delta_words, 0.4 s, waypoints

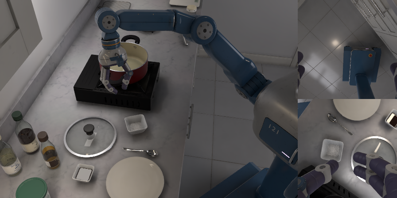R -107 694 768, 10 96 -28, -88 -4 -47, 22, tips 0 -22 146, 12 17 147, -12 17 147. L 277 697 241, 0 100 0, -56 0 83, 126, tips 0 75 145, 12 -74 147, -12 -74 147. Camera 935, 0 70 71, 100 0 0

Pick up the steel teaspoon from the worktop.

R left 2 down 13 near 24 cw 28 tipright 2 close 7t500502500i500499500m500499500 L left 1 tipaway 0
